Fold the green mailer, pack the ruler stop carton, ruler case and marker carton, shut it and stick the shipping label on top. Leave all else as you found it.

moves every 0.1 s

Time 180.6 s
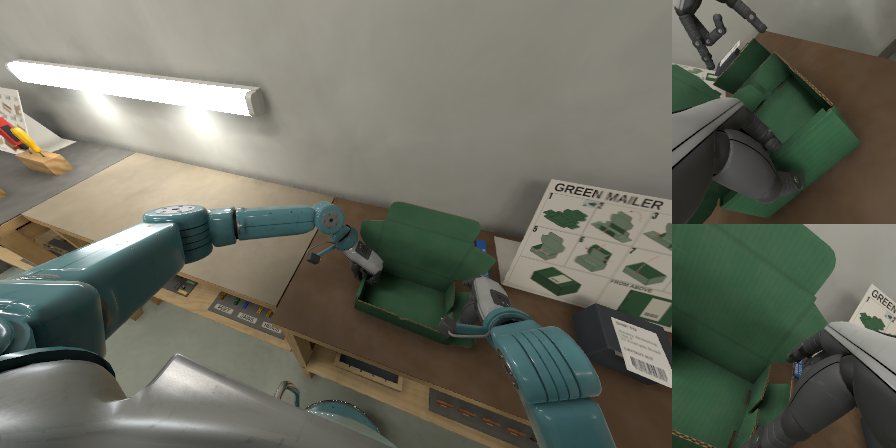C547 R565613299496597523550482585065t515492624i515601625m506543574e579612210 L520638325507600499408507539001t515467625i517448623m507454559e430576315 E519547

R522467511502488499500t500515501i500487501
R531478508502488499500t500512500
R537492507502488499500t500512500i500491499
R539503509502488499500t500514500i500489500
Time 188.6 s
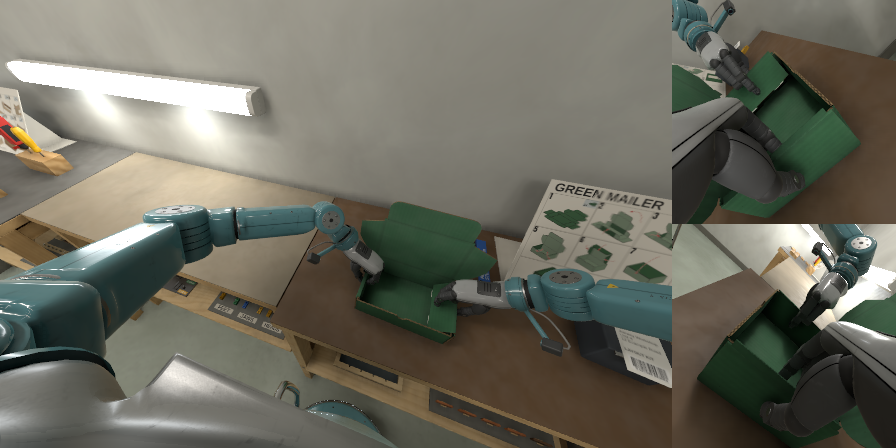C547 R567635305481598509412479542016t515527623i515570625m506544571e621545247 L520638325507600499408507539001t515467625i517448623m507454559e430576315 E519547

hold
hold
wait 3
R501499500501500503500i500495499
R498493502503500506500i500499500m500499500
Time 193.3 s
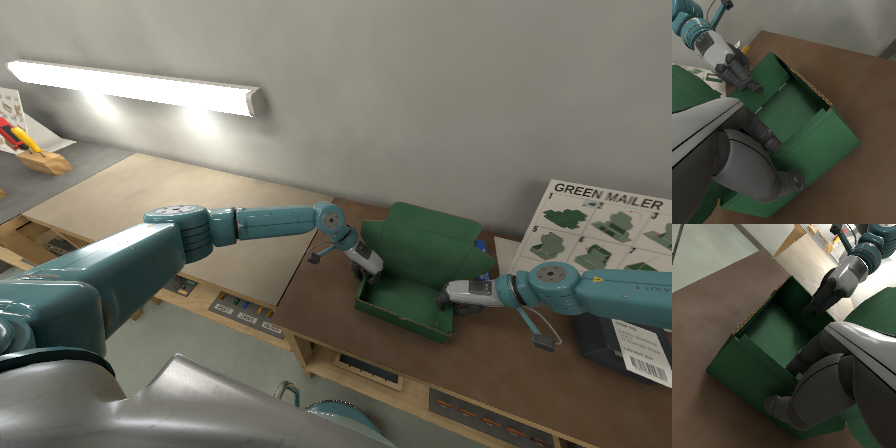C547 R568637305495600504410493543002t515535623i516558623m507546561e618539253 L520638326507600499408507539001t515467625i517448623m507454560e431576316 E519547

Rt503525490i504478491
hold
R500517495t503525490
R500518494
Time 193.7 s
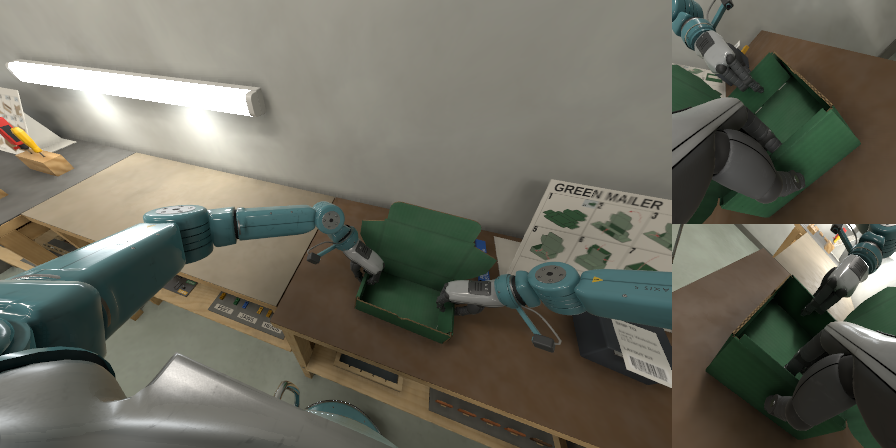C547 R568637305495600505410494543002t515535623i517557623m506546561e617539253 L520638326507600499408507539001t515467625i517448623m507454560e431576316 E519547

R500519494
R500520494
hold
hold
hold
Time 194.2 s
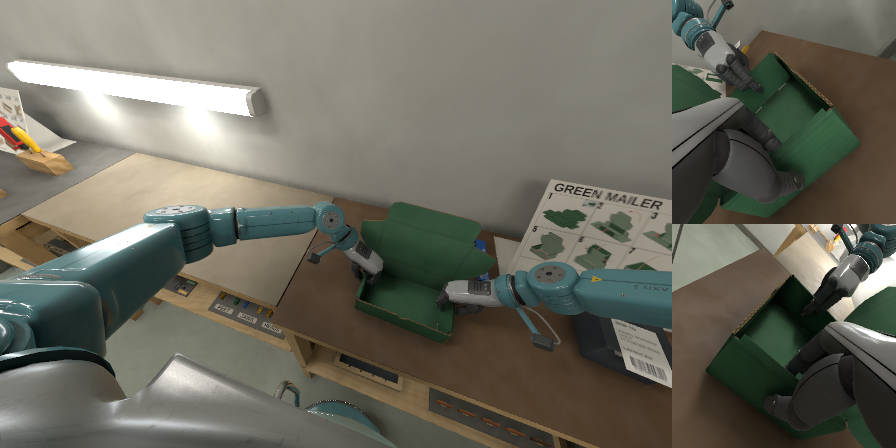C547 R568637305495600504410494543002t515535623i517556623m506546561e617539253 L520638326507600499408507539001t515467625i517448623m507454560e431576316 E519547

R500521494t504524490i503482491m500499502
R500522494t503523491i502483492
Rt503522492i502484493
Rt503522492i503485494
Rt503521492
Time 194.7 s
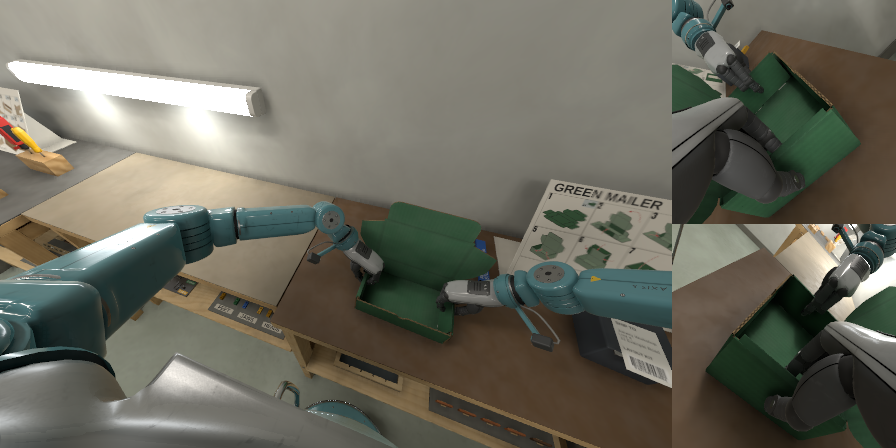C547 R568637305496600504410494543002t515534623i517556623m506546560e617539254 L520638326507600499408507539001t515467625i517448623m507454560e431576316 E519547

Ri503486494
hold
R501521493
hold
Rt503520493i501486494
Rt503523492i502483493
R501516494t503525490i502482491
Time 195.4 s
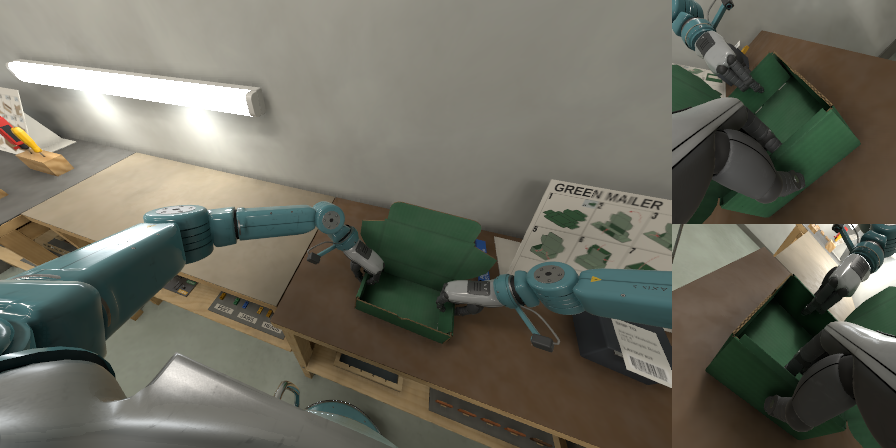C547 R568637305496600504410494543002t515534623i519556623m506546560e617539253 L520638326507600499408507539001t515467625i517448623m507454560e431576316 E519547

R502512495t504526490i503481491
R502508496499499503500
R502504496500499505500
R503503498502500508500i502480490e511520483
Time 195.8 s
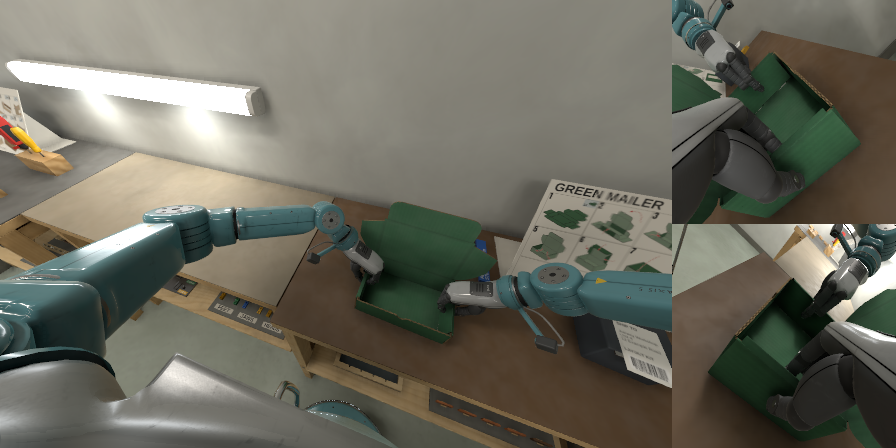C547 R568637304492600504410491542001t512535623i516557624m506546562e618539252 L520638325507600499408507539001t515467625i517448623m507454560e430576315 E519547

R504503499504500510500
R505502499505500512500
R505502500505501513500
R505502500504501509500
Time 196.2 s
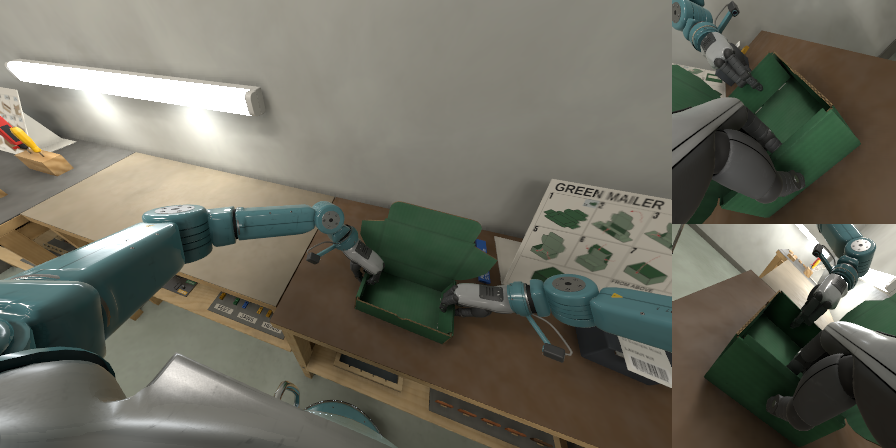C547 R568636304478597511412475541002t512535623i516557624m506547562e622549243 L520638325507600499408507539001t515467625i517448623m507454560e430576315 E519547

hold
R501504501498501498500
R500505501496501493500
R499507501495500491500
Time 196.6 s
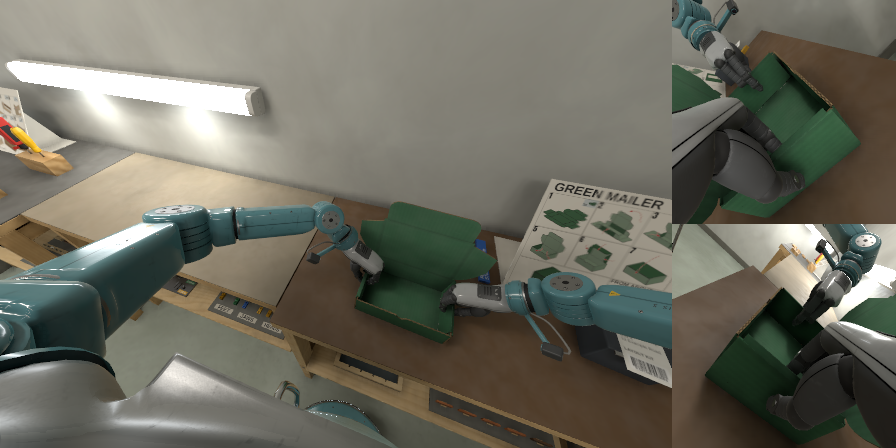C547 R568636304484598509411482542001t513536623i516557624m506546561e622547244 L520638325507600499408507539001t515467625i517448623m507454560e430576315 E519547

R499509500495500492500
R499510499496500493500
R500512499496500494500
R500514498t505523490i504480490
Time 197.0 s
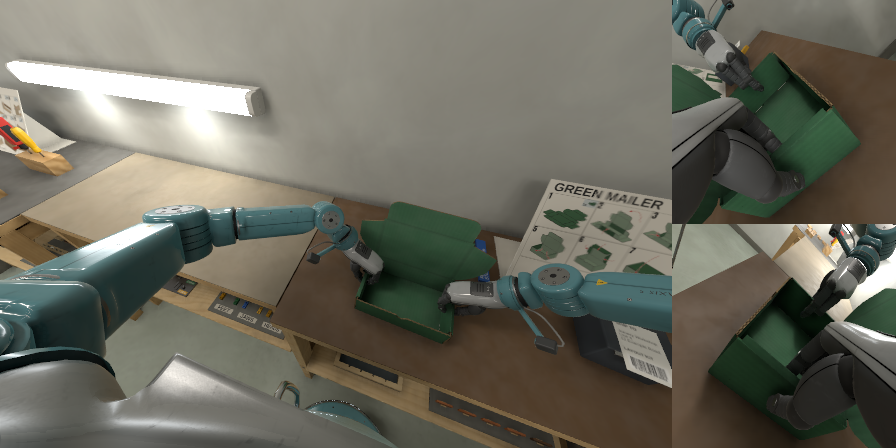C547 R568637304494600504410493543000t513536623i516555623m507545559e619540251 L520638326507600499408507539001t515467625i517448623m507454560e430576316 E519547

R500515497
R500517497
R500518496
R500518496
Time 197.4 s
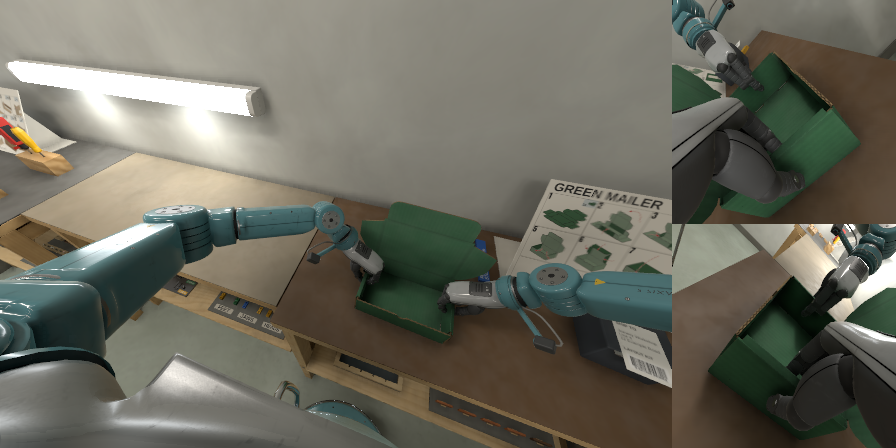C547 R568637304495600505410493543000t513536623i517554622m507545559e618540252 L520638326507600499408507539001t515467625i517448623m507454560e431576316 E519547

hold
R500518496
hold
Rt505524490i503483492
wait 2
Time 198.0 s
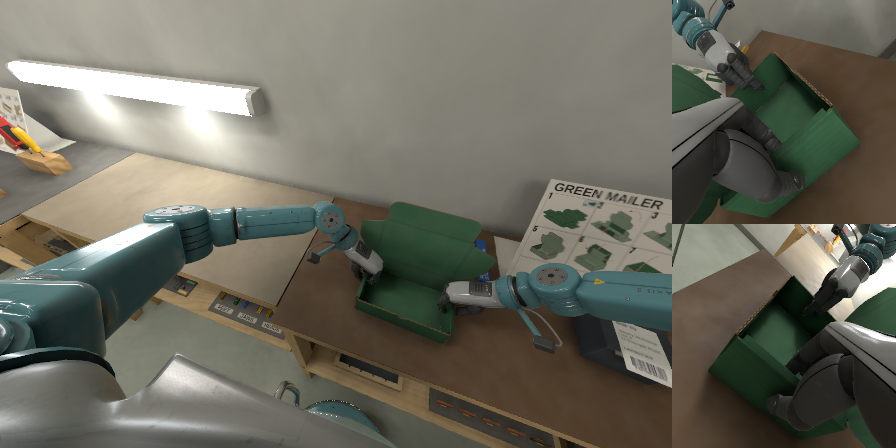C547 R568637304495600505410493543000t513536623i519553623m507545559e618540252 L520638326507600499408507539001t515467625i517448623m507454560e431576316 E519547

R500520496
R500521496
hold
hold
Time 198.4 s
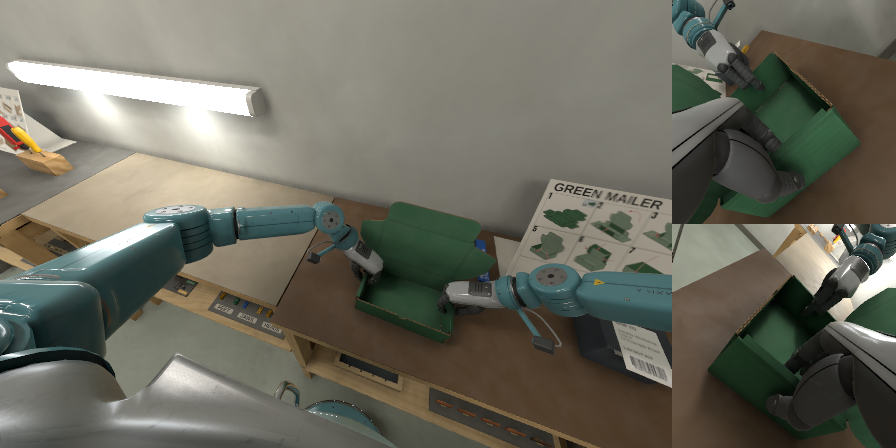C547 R568637305495600506410493543000t513536623i519553623m507545559e618540252 L520638326507600499408507539001t515467625i517448623m507454560e431576316 E519547

hold
hold
hold
Rt504520493i500488494
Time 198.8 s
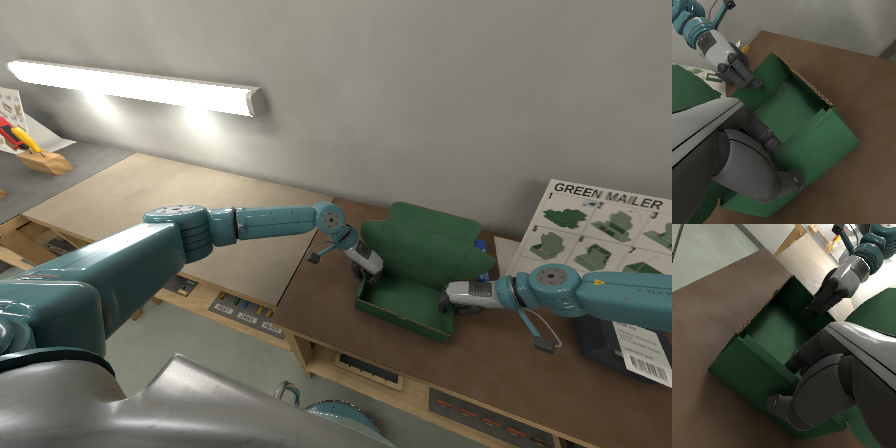C547 R568637305495600506410493543000t513536623i519553623m507545559e618540252 L520638326507600499408507539001t515467625i517448623m507454560e431576316 E519547

Rt504517494i499490495
R500521496t503515495i499492496
Rt503514496i500493497
Rt503513496i501494498
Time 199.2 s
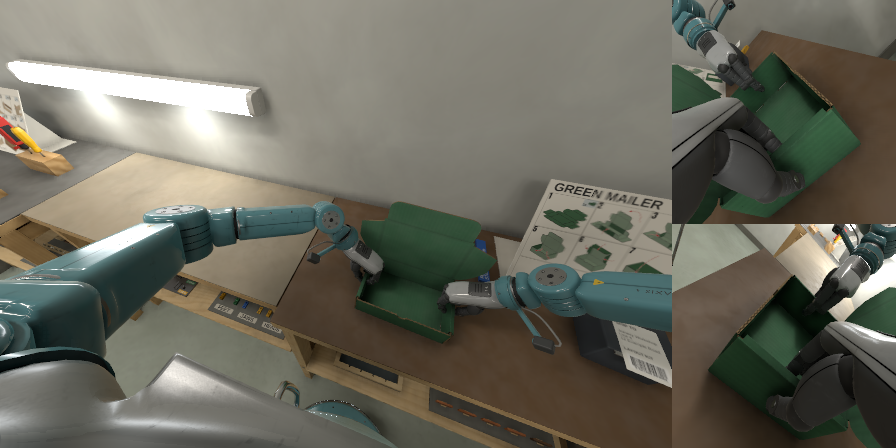C547 R568637304495600505410493543000t513535623i517554622m507545559e618540252 L520638326507600499408507539001t515467625i517448623m507454560e431576316 E519547

Rt504513496i501495498
Rt504513496i501496498
hold
Rt503512497
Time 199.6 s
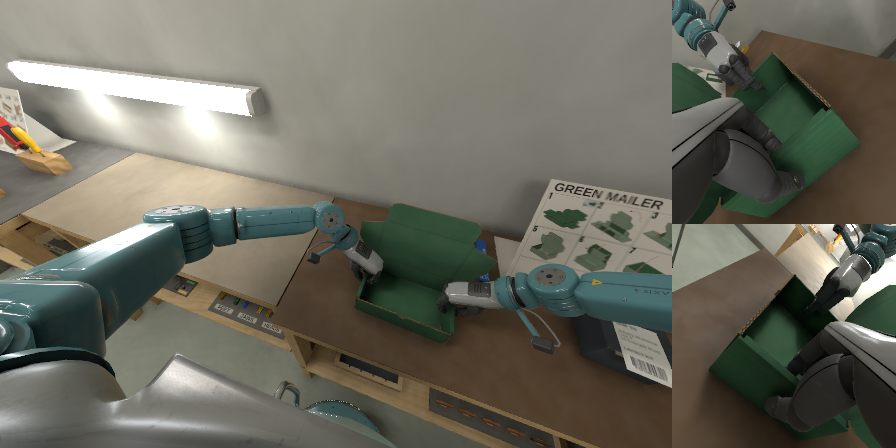C547 R568638304495600505410493543000t513534623i517554622m507545559e618540252 L520638326507600499408507539001t515467625i517448623m507454560e431576316 E519547

Ri500496499
hold
Rt503512497
hold
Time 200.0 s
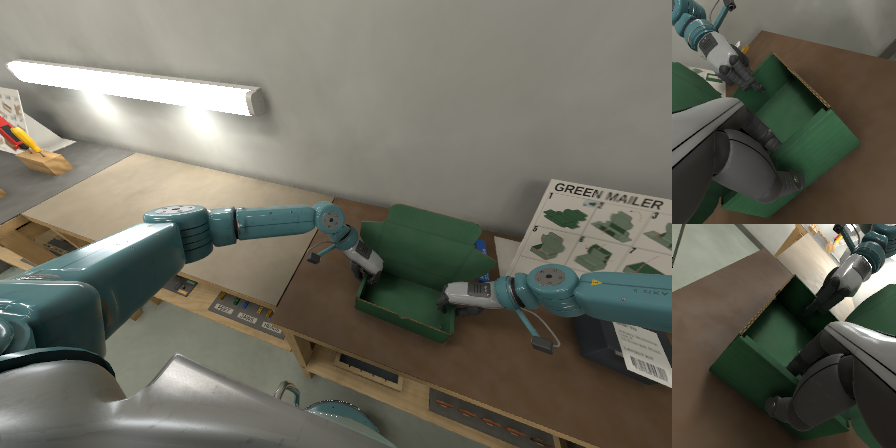C547 R568638304495600505410493543001t513534623i517554623m507545559e618540252 L520638326507600499408507539001t515467625i517448623m507454560e431576316 E519547

R501515496 L498514497
R501509496 L498510497
R501505496 L498508497e500499500
R500505496t503511497i501496498 L499508497e500499499
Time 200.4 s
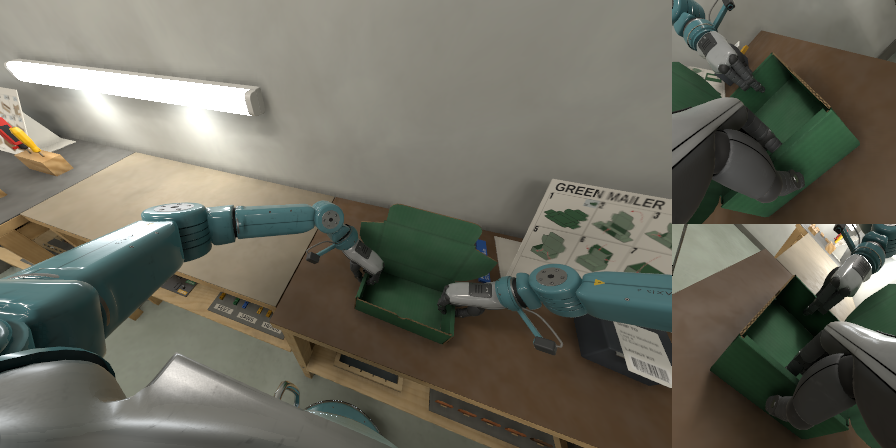C547 R568637303495600504410494543000t513535623i516555623m506546561e618540251 L519637325506600498408507539000t515466625i517447624m507454560e430575315 E519547

Rt503512497i501493498 L499508497e501502498
Ri501492497 Le501504498
hold
R501504499t502507498i501496498m500500501 L499505498t501488497i501506498m500500501
R503499502t500501500i500500499 L499499501t500499500i500501500
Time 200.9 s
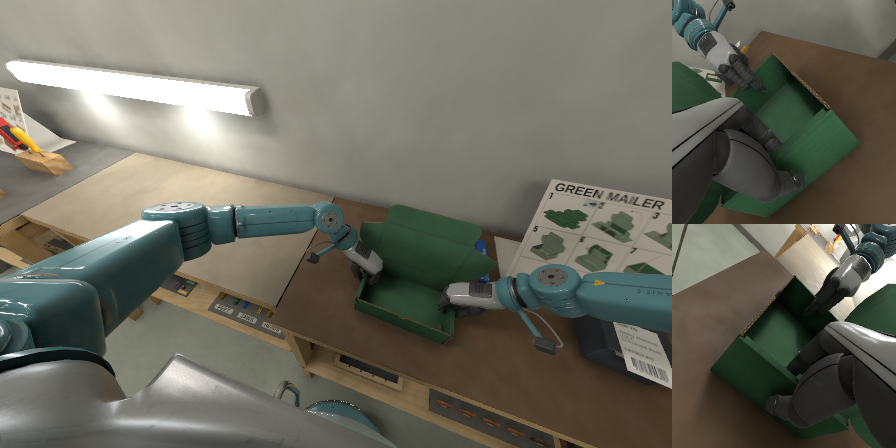C547 R568638303494600503410493543000t513535624i516555624m506546561e618540251 L519638325507600498408507539001t515466625i517446624m507454561e430575316 E519547

R503495504499500499500t500499500i500501500 L500495503500499502500t500501500i500499500
R501493504497500495500t500498500i500501500e494488508 L501492503502498505500t500502500
R500494501497500494500t500497500i500501500e492486510 L501494501502498506500t500503500i500499499
Rt500496500i500502500m500500499 L500497500t500503500i500499499
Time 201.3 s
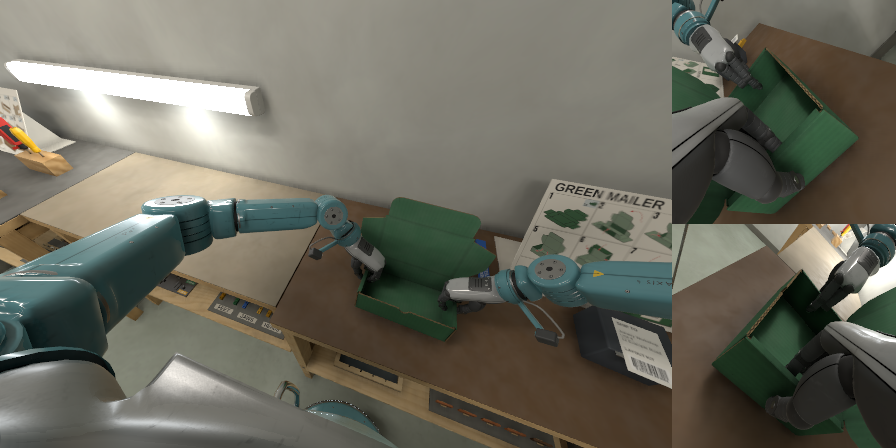C547 R568635304500600500410499543003t513534624i516559624m507546562e616535254 L519635326500600500407501537004t514467625i516444624m507454561e431572317 E519547

R501494499500503499500t501490500i500510500m500498503 L500493499500497501500t500508500i499490500m500500502
R501481499500507500500t501490501i499514501m500497505 L499481499500493500500t501510500i499483501m500501505
R500470496500511500500t502491500i499513501m500499506e506475486 L497470497500489500500m500501507e493494502
R500467493500512500500i499506501m500498508e510478478 L494466496500487500500i500492501m499502508e482483503
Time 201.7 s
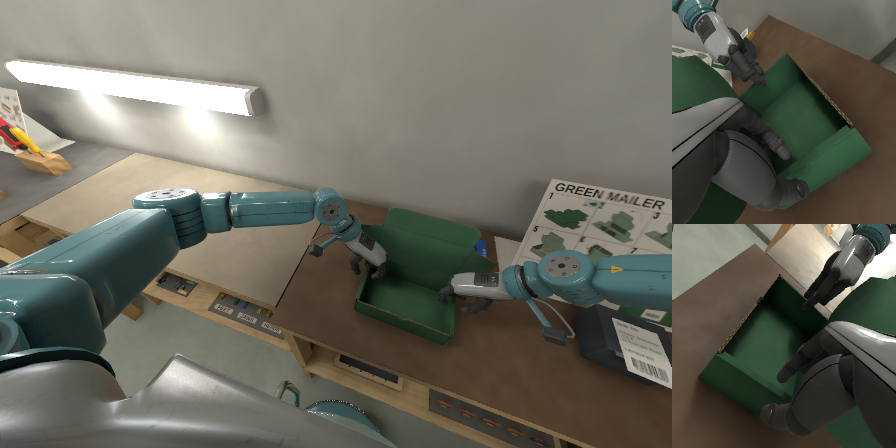C547 R569627303500600500414500551018t514524624i515571625m507543566e616528251 L518627325499600500404499528020t515477625i515429625m507455566e428570318 E519547

R501468489499513500500t501498500m500500506e513482473 L491468493500487500500i500499500m499500506
R502469485499513500500i500499500m500500506e513486470 L488470491500488500500m500501505
R502475485500511500500i500499500e512491471 L487476490499489500500m500501504
R502484487500508500500e510496476 L489484492499492500500m500501503
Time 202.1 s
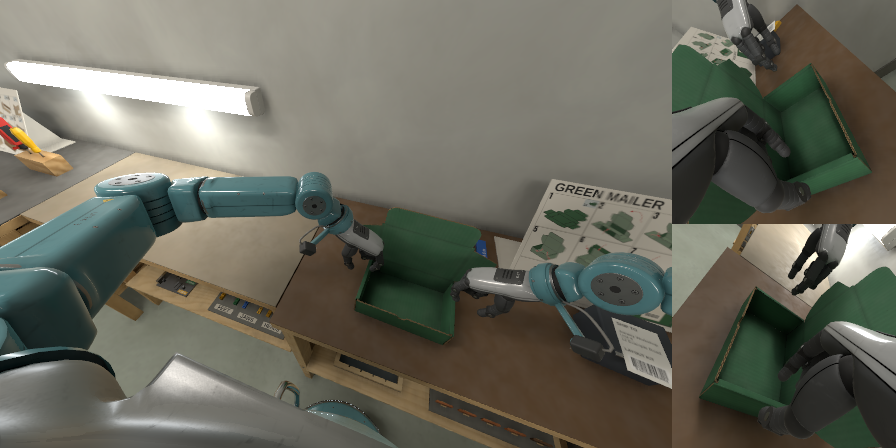C547 R569614298500600500424500565021t515522624i515572625m507543573e622521239 L514614322500600500401500510022t515478625i515427625m506456573e419562318 E519547

R501492492500505500500e506501486 L493491495500496500500
R501497497
hold
L500501500499500500500
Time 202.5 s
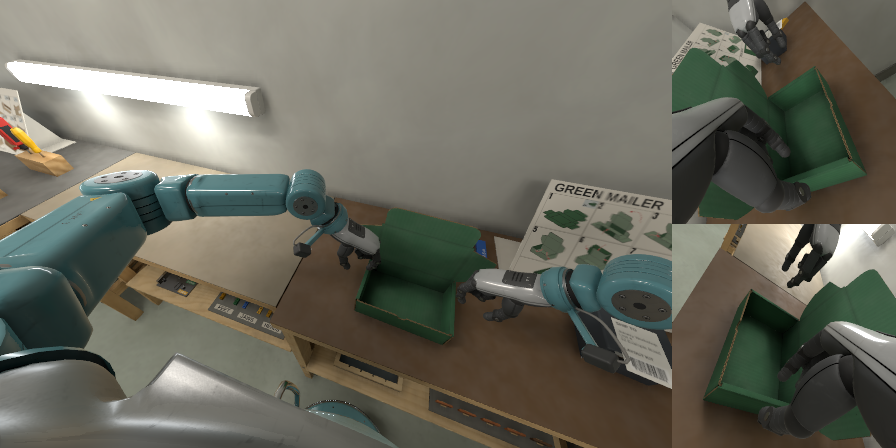C547 R570612295500600500427500569021t515522624i515572625m507543574e623521235 L512612321500600500400500507021t515479625i515428625m506457574e417561318 E519547

hold
hold
hold
hold
R499500500 L499501500
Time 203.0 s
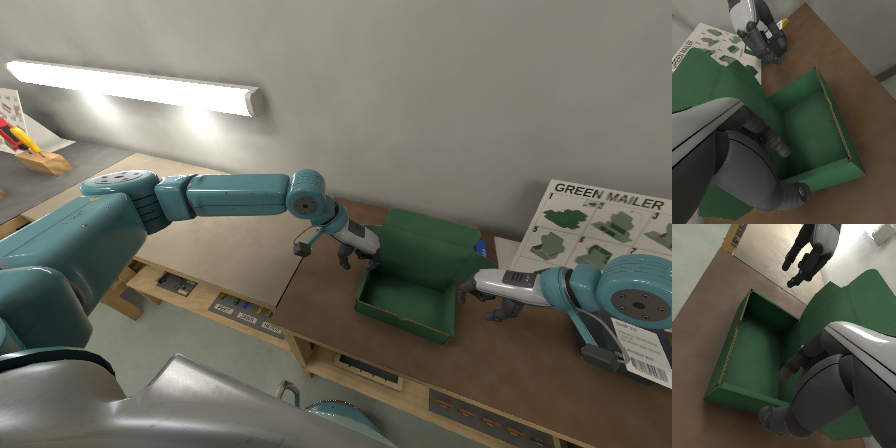C547 R570612295500600500427500569021t515522624i515572625m507543574e623521235 L512612320500600500400500507021t515479625i515428625m506457574e417561318 E519547

R499500499
hold
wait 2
Lt500501500i500499501
Lt500507501i500492502m500499508
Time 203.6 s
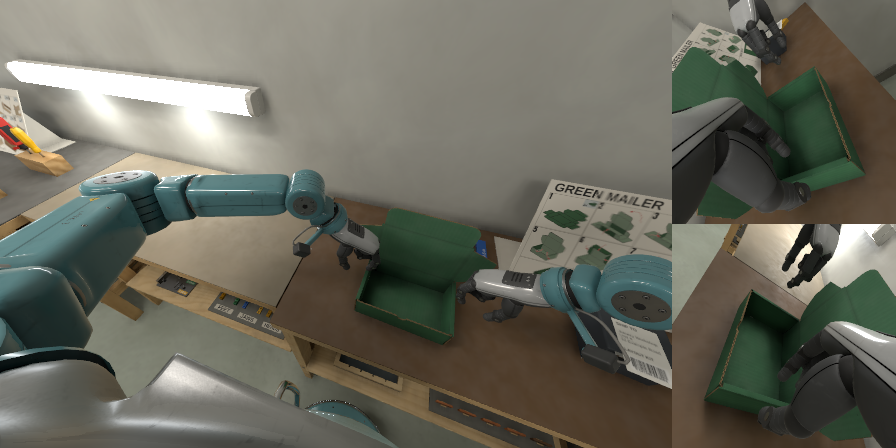C547 R569612295500600500427500569021t515522624i515572625m507543574e623521235 L512612320500600500400500507022t515479625i515426626m506457574e417561318 E519547

Lt500518501i500480501m499491529
Lt500527499i502473499m498464547
Lt500525498i504476497m497441542
Lt500519497i505486498m499446523
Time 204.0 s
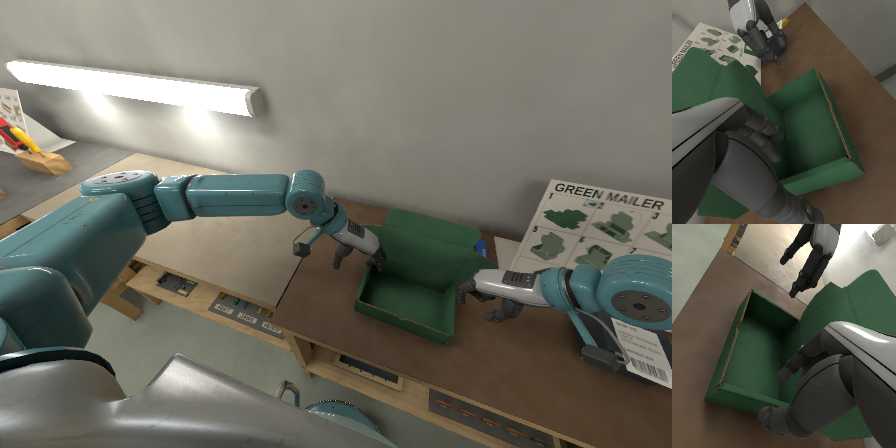C547 R569612295500600500427500569021t515522624i515572625m507543574e623521235 L512612320500600500400500507084t515506624i518398625m504416625e417561318 E519547

Li504494499m500470506
Lm501487499
Li501499500
hold
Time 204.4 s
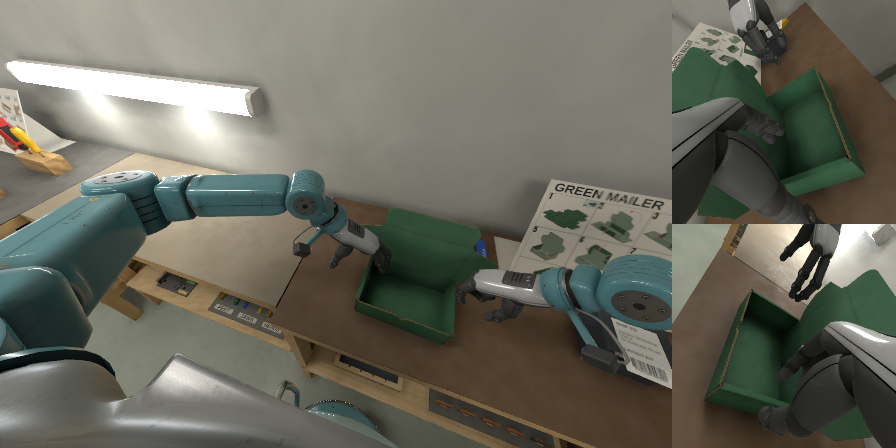C547 R569612295500600500427500569021t515522624i515572625m507543574e623521235 L512612320500600500400500507096t515513623i521395625m504394625e417561318 E519547

Lm500499500
Rt501498501i500503501m500500503
Rt500490502i501512502m499500514
Rt500478501i502523501m498516537
Rt500471498i503525499m496548547
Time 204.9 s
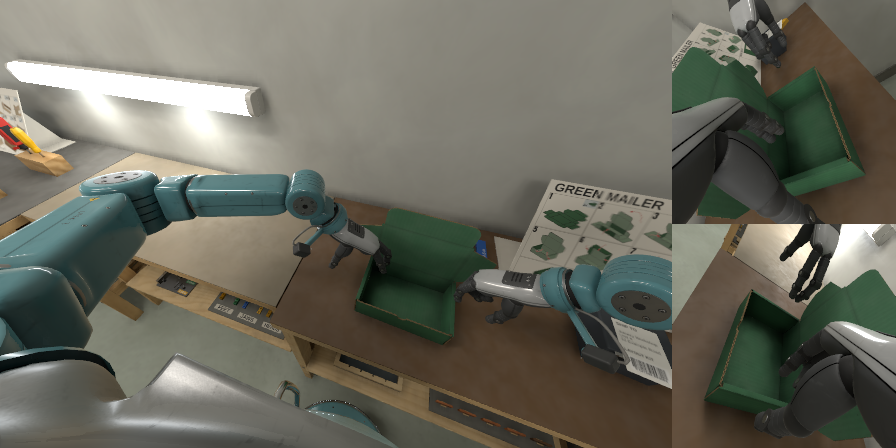C547 R569612295500600500427500569036t515513626i516584627m506544589e623521235 L512612320500600500400500507096t515513623i521394624m504394625e417561318 E519547

Rt501476497i503519498m498560536
Rt501484497i504513497m500549515
Rm501522501
Rm501509500
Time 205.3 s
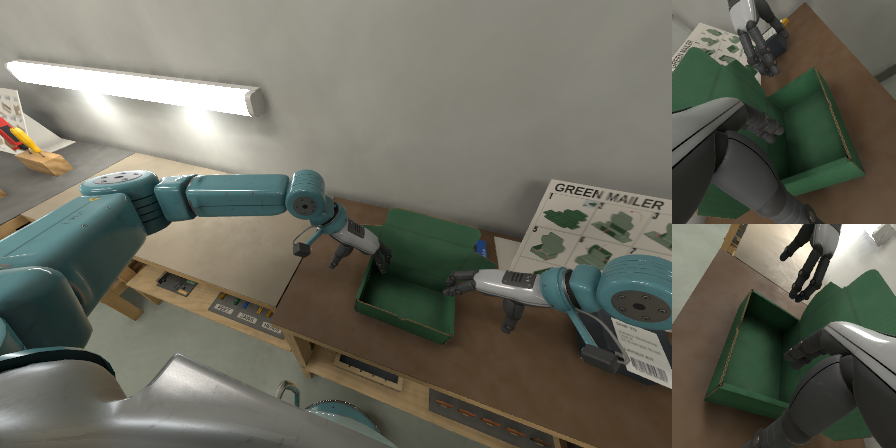C547 R569612295500600500427500569096t515488623i520603625m504603625e623521235 L512612320500600500400500507096t515513623i521394624m504394625e417561318 E519547

hold
hold
hold
hold
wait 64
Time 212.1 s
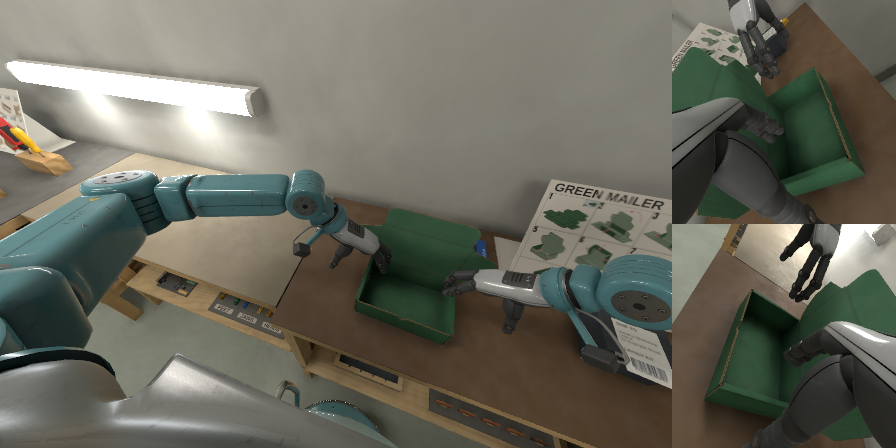C547 R569612295500600500427500569096t516487623i521604625m504607625e623521235 L512612320500600500400500507096t515513623i521394624m504394625e417561318 E519547

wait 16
E488500
E462500
E429500
E403500
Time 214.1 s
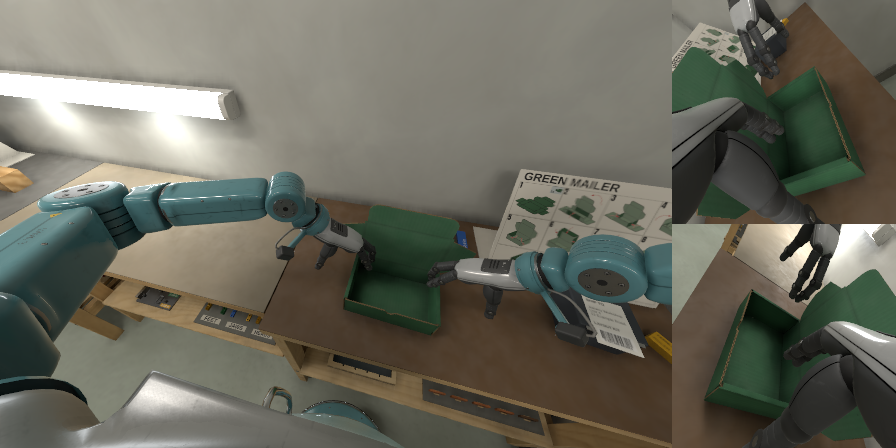C547 R560612304500600500419500558096t516487623i521604625m504607625e621521252 L499612321500600500400500493096t515513623i521394624m504394625e405561306 E511547

E393501
E403501
E432500
hold
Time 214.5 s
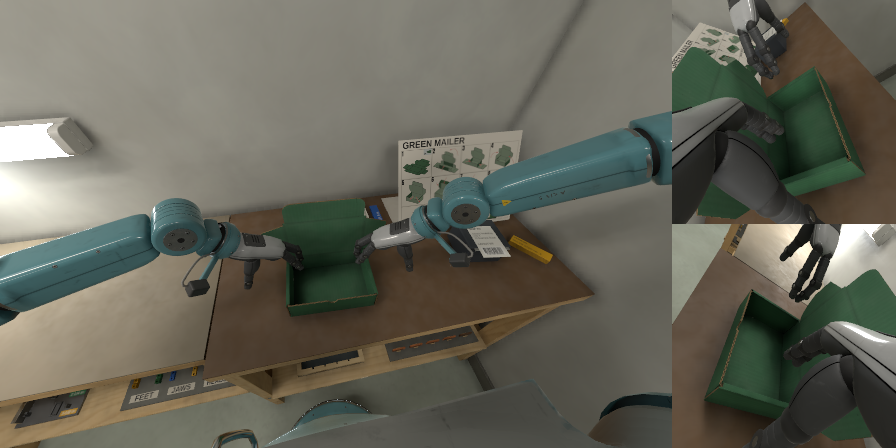C547 R524612323500600500402500520096t516487623i521604625m504607625e601521300 L461612314500600499412500453096t515513623i521394624m504394625e382561261 E487547

hold
hold
hold
hold
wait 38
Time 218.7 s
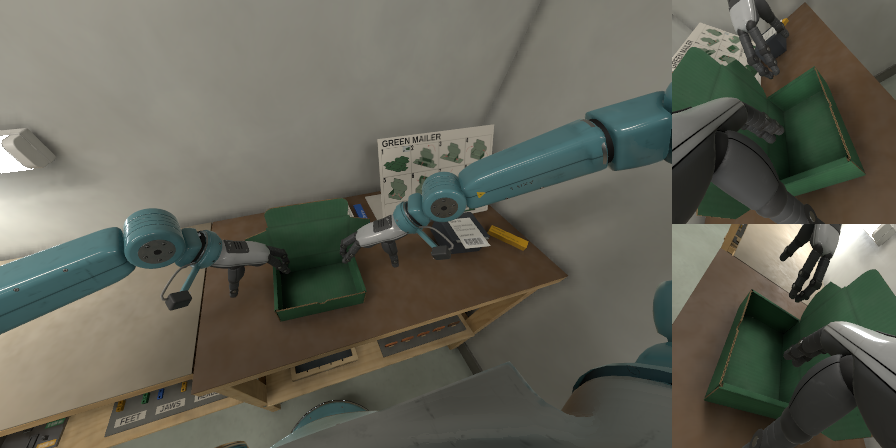C547 R519612324500600500401500515096t516487623i521604625m504607625e598521306 L457612312500600499414500449096t515513623i521394624m504394625e381561255 E484547

R513498498498503507500t499511502i500495501m500495500e531522482 L484489495500492500500
R527497496496505514500i500489501m500489500 L467480490500484500500
R534496494495505517500i500489500m500488500e559551448 L458484486500482500500
R534496495496505517500t500505500m500489500 L454494486500482500500
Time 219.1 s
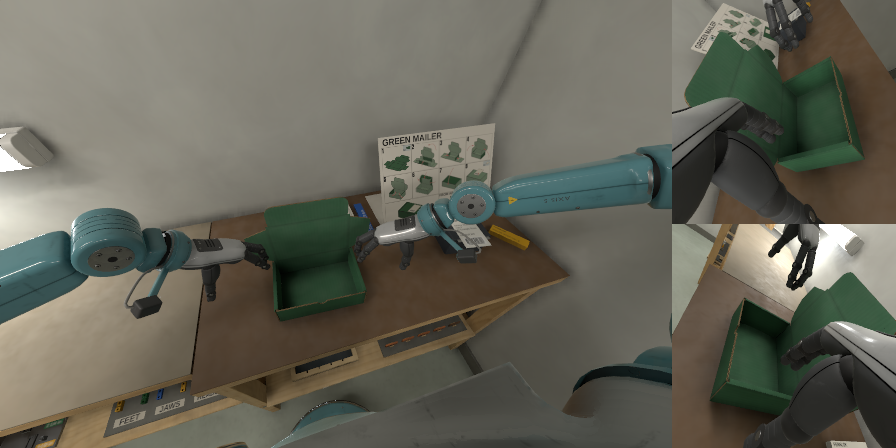C547 R527610322484599496403485521083t515497625i521594626m504597625e615534292 L445606308500600500425500434096t515513623i521394624m504394625e373557245 E484547

R535498495496506517500t500504500i501500499m500495500 L450502486500482500500
R533497496496507516500i501499500m500497500 L449505486500482500500
R530496499498511512500i500497500 L450505486500482500500e489486456
R526496503500515508500t500507501i500493501m500497500 L451507485499481500500e492485458
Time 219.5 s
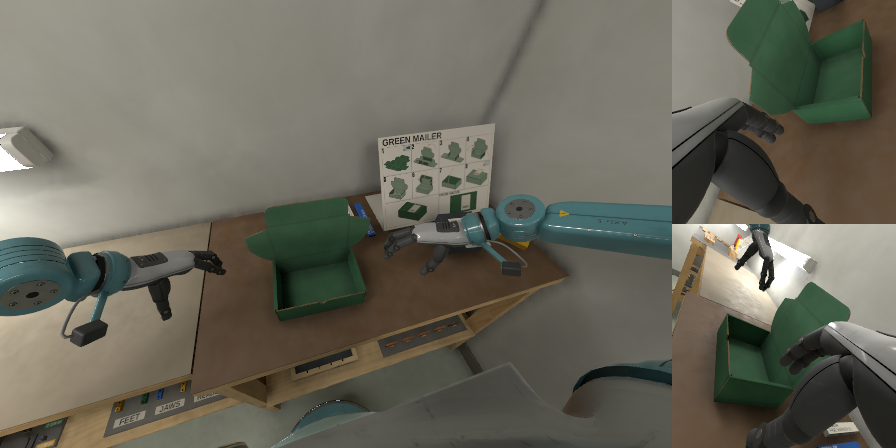C547 R541609321462592496412465533076t515501625i521591625m504592625e627543272 L424607303501600500445501416096t515513623i521394624m504394625e366553226 E484547

R523497504500517506500t500502500i500499500m500499500 L450508485499481500500
R523498504500517505500i500502500 L454508487499483501500
R523497504500518505500 L471504492500490501500
R523497504500518505500
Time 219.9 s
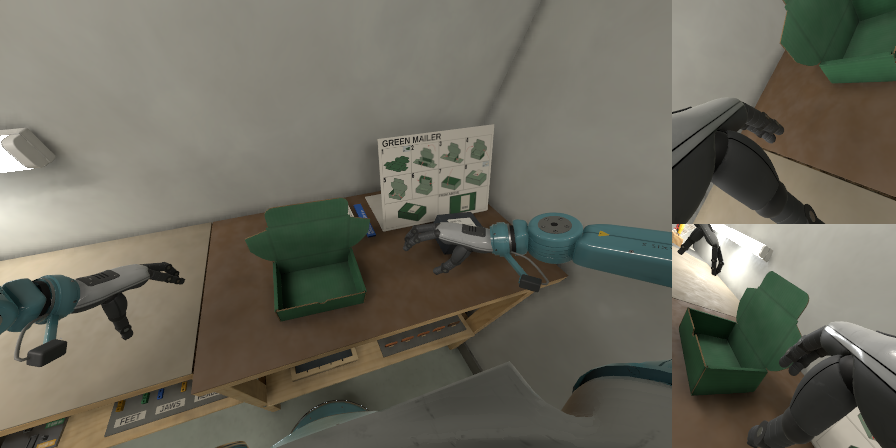C547 R551608323454589507427458554073t515503625i521591626m504591625e630545258 L406610298500600500466500406096t515513623i521394624m504394625e365548212 E484547

R523497504500517505500t500499500
R523497504500517506500
R522497503500518506500
R522496504500518505500 L500500500
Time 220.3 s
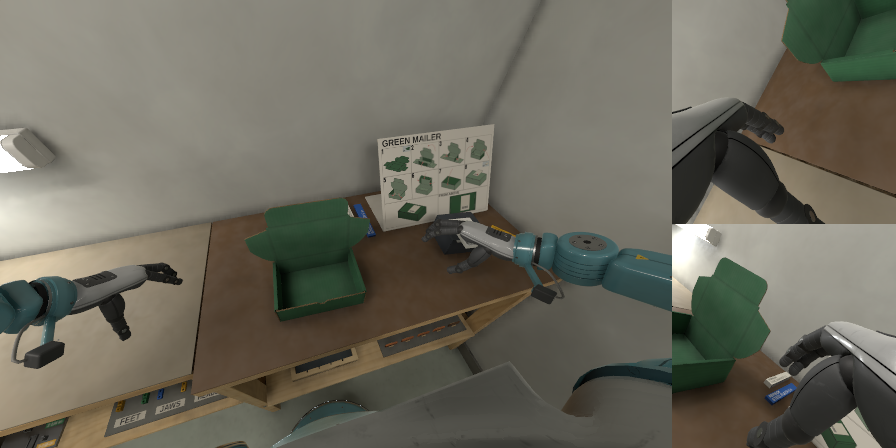C547 R560606325451585519447453570074t515502625i521591626m504591625e631548244 L406611297500600500466500406096t515513623i521394624m504394625e365548212 E484547

R523497504500518505500
R524496505500518505500 L500500500500499500500
R526494509497517502500 L500500500
R528493515494515498500
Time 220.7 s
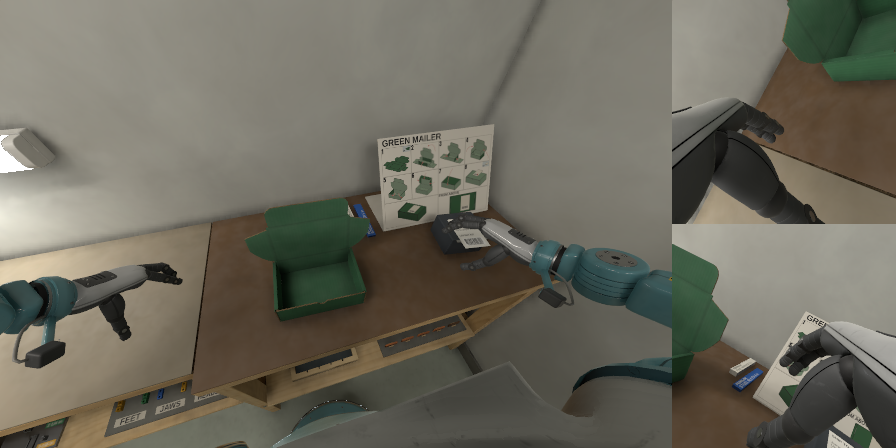C547 R571604328452582531470452582074t515502625i521591626m504591625e630549235 L406610298500600500467500406096t515513623i521394624m504394625e365548212 E484547

R530498519492515496500
R532503520492515496500
R533506520493515496500
R533508520493515496500
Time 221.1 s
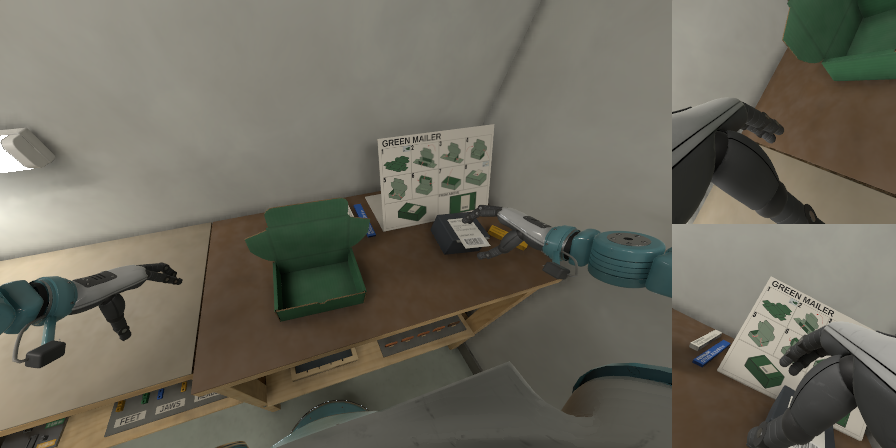C547 R585605336464588530487463592074t515502625i521591625m504591625e632537242 L406611297500600500467500406096t515513623i521394624m504394625e365548212 E484547

R533509520492515496500
R533509520492515496500
R533510520492516496500
R533511520493516496500
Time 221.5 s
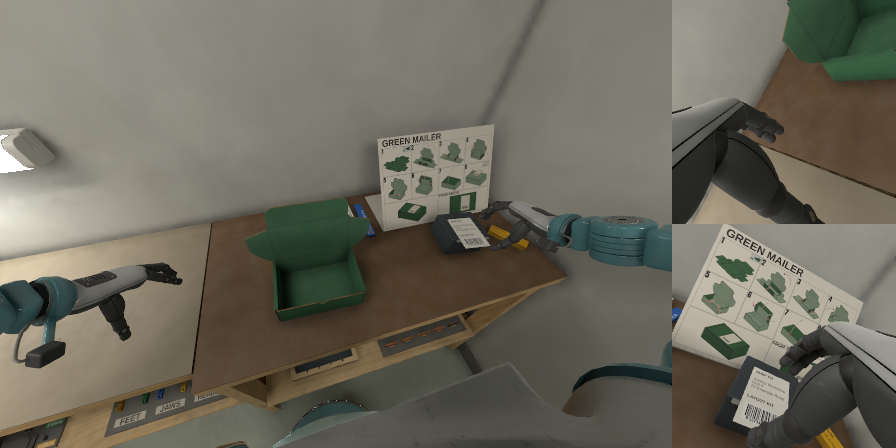C547 R600609344475593526507475596074t515502625i521591625m504591625e631530252 L406611297500600500467500406096t515513623i521394624m504394625e365548212 E484547

R533511520493515496500
R533511520492515496500
R532512520492515496500
R532512520493515496500e495505522
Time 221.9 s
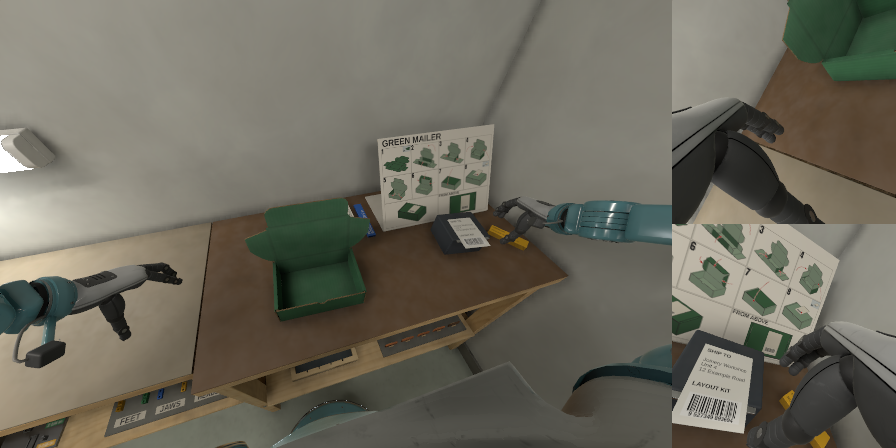C547 R614614352485597520527485595074t515502625i521591625m504591625e629529263 L406611297500600500467500406096t515513623i521394624m504394625e365548212 E484547

R532512520493515496500
R532512520492516496500
R532512520492516496500
R532514520493515496500
